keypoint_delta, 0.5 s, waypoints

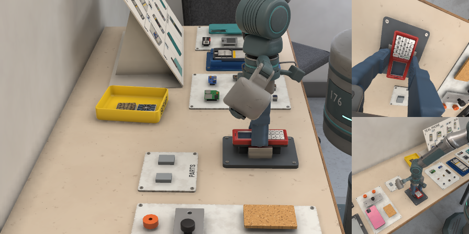R 147 603 1003, 0 100 -9, -7 -9 -99, 45. Camera 652, -2 48 88, 100 3 0

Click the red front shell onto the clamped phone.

R499502502501499487503499507
